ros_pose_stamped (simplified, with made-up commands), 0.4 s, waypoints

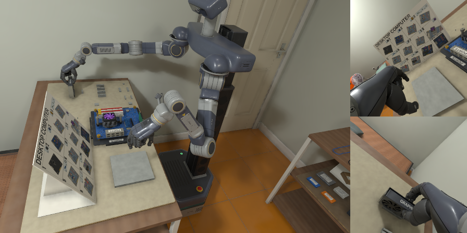R 710 -382 92, 0 0 -100, 100 0 0, 19, tips 15 30 124, 24 64 125, 7 64 125, -10 40 62, -21 39 56. L 435 348 181, 0 0 -100, -100 0 0, 40, tips 15 -9 124, 15 -84 126, 6 -44 74, -10 -40 66, -21 -39 60. Base. Camera 601 965 797, -35 -73 -58, -93 34 14
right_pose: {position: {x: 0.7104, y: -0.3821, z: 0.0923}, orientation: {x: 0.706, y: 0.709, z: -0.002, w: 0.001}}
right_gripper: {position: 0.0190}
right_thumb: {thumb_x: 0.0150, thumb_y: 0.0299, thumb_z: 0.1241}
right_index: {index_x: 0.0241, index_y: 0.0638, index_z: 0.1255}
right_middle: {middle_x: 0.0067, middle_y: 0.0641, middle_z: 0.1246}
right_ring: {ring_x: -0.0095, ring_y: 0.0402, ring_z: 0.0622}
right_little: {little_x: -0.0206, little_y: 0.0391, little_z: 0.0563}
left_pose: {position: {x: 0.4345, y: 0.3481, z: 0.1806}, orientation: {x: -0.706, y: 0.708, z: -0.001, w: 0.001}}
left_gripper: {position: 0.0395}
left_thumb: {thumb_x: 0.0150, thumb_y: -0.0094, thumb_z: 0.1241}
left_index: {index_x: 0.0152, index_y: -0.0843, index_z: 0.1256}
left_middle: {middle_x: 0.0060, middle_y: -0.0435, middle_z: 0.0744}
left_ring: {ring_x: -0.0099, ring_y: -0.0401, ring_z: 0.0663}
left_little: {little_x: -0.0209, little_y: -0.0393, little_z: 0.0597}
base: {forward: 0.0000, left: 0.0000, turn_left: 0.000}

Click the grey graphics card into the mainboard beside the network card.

right_pose: {position: {x: 0.7028, y: -0.3739, z: 0.1223}, orientation: {x: 0.708, y: 0.706, z: 0.003, w: 0.002}}
right_gripper: {position: 0.0046}
right_thumb: {thumb_x: 0.0179, thumb_y: 0.0567, thumb_z: 0.1139}
right_index: {index_x: 0.0218, index_y: 0.0490, index_z: 0.1205}
right_middle: {middle_x: 0.0060, middle_y: 0.0536, middle_z: 0.1201}
right_ring: {ring_x: -0.0095, ring_y: 0.0402, ring_z: 0.0587}
right_little: {little_x: -0.0208, little_y: 0.0397, little_z: 0.0534}
left_pose: {position: {x: 0.4346, y: 0.3486, z: 0.1804}, orientation: {x: -0.701, y: 0.713, z: -0.001, w: 0.001}}
left_gripper: {position: 0.0402}
left_thumb: {thumb_x: 0.0155, thumb_y: -0.0096, thumb_z: 0.1242}
left_index: {index_x: 0.0154, index_y: -0.0843, index_z: 0.1247}
left_middle: {middle_x: 0.0059, middle_y: -0.0439, middle_z: 0.0739}
left_ring: {ring_x: -0.0098, ring_y: -0.0404, ring_z: 0.0657}
left_little: {little_x: -0.0209, little_y: -0.0393, little_z: 0.0585}
base: {forward: 0.0000, left: 0.0000, turn_left: 0.001}
